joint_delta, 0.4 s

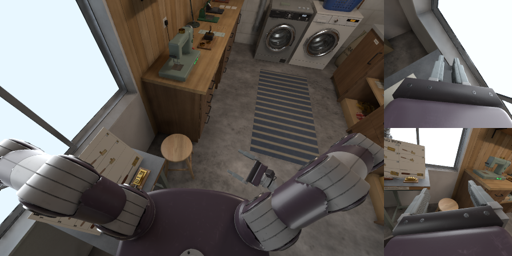R joints 56 48 41 112 -110 -78 138, 300 -176 238, 54 84 -7, 79 -48 38, 94. L joints 74 26 60 59 93 -25 130, 117 722 193, -27 60 -75, 84 53 12, 23. Torso joints 820. Base. Camera 13 5 886, 58 3 -81, 6 -100 0

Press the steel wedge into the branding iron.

R501500500500499500500500 L464196661599279599498477 B500500500
